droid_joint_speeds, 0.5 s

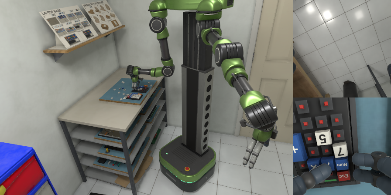R joints 55 -15 109 -40 -97 -88, 183 -484 44, 0 0 -100, 88 48 0, 26, tips 0 -22 129, 12 21 131, -12 21 131. L joints 50 78 3 -31 -107 -52, 468 760 295, 0 -1 -100, -100 0 0, 126, tips 0 75 145, 12 -74 147, -12 -74 147. Torso joints 771. Base. Camera 1117 954 906, -51 -70 -49, -77 63 -10

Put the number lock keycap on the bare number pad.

[0.07, -0.01, 0.10, 0.18, -0.03, -0.09, 0.77, 0.000, 0.002, 0.001, 0.000, 0.000, 0.000, 0.000, 0.000, 0.000, 0.00, -0.01, 0.01, 0.00, -0.01, 0.00, 0.00, 0.000, 0.000, 0.000, 0.000, 0.000, 0.000, 0.000, 0.000, 0.000, 0.000, 0.000, 0.000, 0.000]
